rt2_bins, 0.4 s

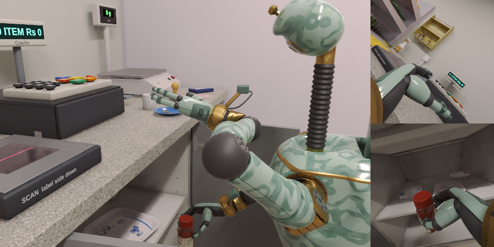R 348 82 140, 29 78 -55, 94 -35 -1, 35, tips 13 17 104, 18 65 105, 3 64 105. L 384 91 519, 81 -56 19, -53 -83 -19, 81, tips 13 10 103, 18 -89 104, 3 -89 105. Camera 85 753 644, 36 -89 -27, -93 -37 0

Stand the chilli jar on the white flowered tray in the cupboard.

0 128 128 126 128 128 128 191 128 128 128 128 128 128 128 128 128 128 128 126 128 128 128 0 128 128 128 128 128 128 128 128 128
